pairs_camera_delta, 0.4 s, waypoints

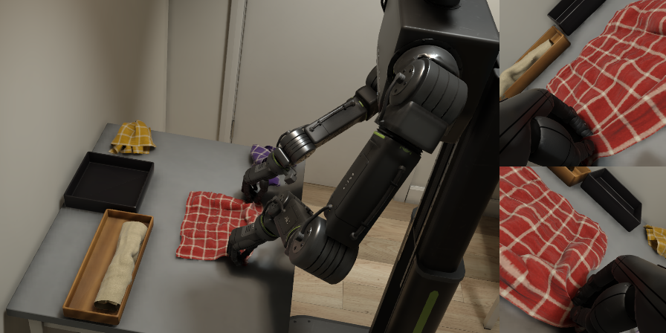R 14 87 1637, -4 80 60, -99 -11 9, 0, tips 14 39 103, 18 48 106, 4 45 104, -10 41 102, -23 42 92. L -15 211 1480, -4 76 65, 99 12 -8, 0, tips 13 -39 102, 17 -49 105, 3 -46 104, -11 -43 102, -23 -46 92. Base. Camera 1111, 11 -77 -63

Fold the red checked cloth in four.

R: position x=+1 y=+2 z=+4 rotation rx=-0.1 ry=-3.0 rz=+3.7 thumb thumb_x=+2 thumb_y=+13 thumb_z=-7 index index_x=-1 index_y=-13 index_z=-5 middle middle_x=+0 middle_y=-3 middle_z=-1 ring ring_x=+0 ring_y=+0 ring_z=+0 little little_x=+0 little_y=+1 little_z=+0 | L: position x=+1 y=+3 z=+2 rotation rx=+1.6 ry=-2.7 rz=+3.5 thumb thumb_x=+1 thumb_y=-11 thumb_z=-6 index index_x=+0 index_y=+10 index_z=-4 middle middle_x=+0 middle_y=+3 middle_z=-1 ring ring_x=+0 ring_y=-1 ring_z=+0 little little_x=+0 little_y=+0 little_z=+0 | base forward=-1 left=+0 turn_left=+0.0
